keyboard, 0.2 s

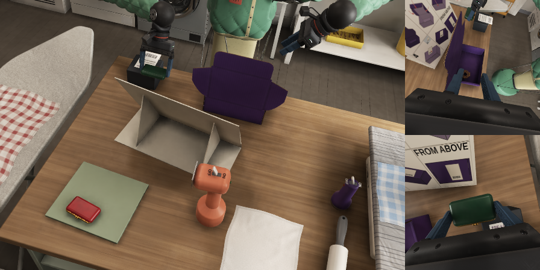R -92 926 1118, -10 94 -33, -96 0 28, 94. L 351 742 1067, -62 76 17, 25 -1 97, 40. Base. Camera 1060, 7 75 66, 100 -9 0

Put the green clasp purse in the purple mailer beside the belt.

R> d44 w13 e1 x10 L> a17 f3 s39
